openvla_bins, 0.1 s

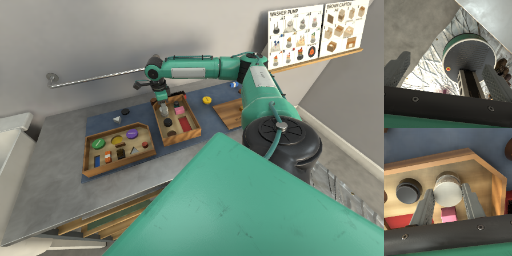R -145 -101 732, 1 64 77, -34 -72 60, 41. L -512 189 137, 1 64 77, 64 -59 49, 110. Base. Head -50 50. Camera 566, -1 -64 -77

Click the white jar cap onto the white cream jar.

128 129 130 128 128 128 70 128 128 128 128 128 128 255 128 128 128 128 128
